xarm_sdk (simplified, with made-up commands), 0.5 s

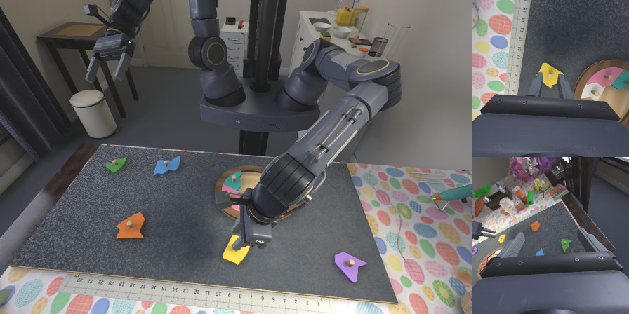R 290 -458 294, 85 -9 -51, -25 -94 -25, 110. L 632 -45 90, 4 -34 -94, -99 -12 0, 30. Base. Camera 870 -42 593, -71 -4 -71, -8 100 3
right.set_servo_cartesian([289.8, -458.3, 294.3, -154.1, -55.1, -36.5])
right.set_gripper_position(850)
left.set_servo_cartesian([632.4, -45.4, 90.5, 179.9, -20.2, -83.2])
left.set_gripper_position(229)
base.move(0.0, 0.0, 0.0)

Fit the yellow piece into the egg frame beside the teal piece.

right.set_servo_cartesian([290.1, -458.3, 294.2, -154.1, -55.1, -36.4])
left.set_servo_cartesian([631.2, -45.0, 37.7, 179.8, -20.2, -83.1])
